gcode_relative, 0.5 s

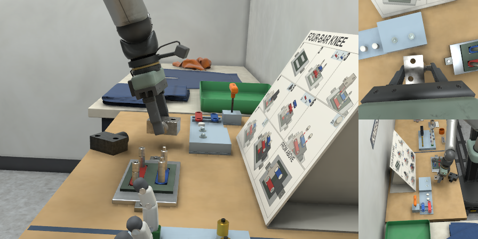R 395 -409 52, -4 -29 -96, -99 12 0, 65. Camera -444 -470 282, 97 3 -25, 4 -100 4

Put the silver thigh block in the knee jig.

G91 G1 X-26.9 Y0.2 Z8.7 A0.1 B-0.1 C-27.7 S54.6
